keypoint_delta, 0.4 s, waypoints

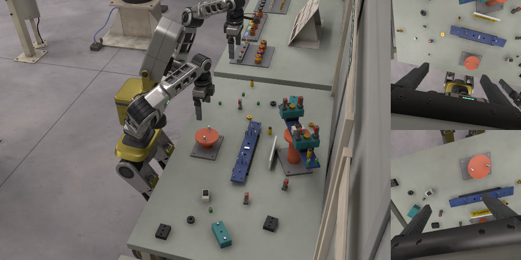R -21 1025 1351, 0 100 0, 30 0 95, 110. L 121 899 1592, 0 100 0, -30 0 -95, 110. Base. Camera 2206, -3 64 76, 100 5 0

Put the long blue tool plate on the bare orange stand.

R475556393511499563490499438 L518606435547501529452500472 B500500500
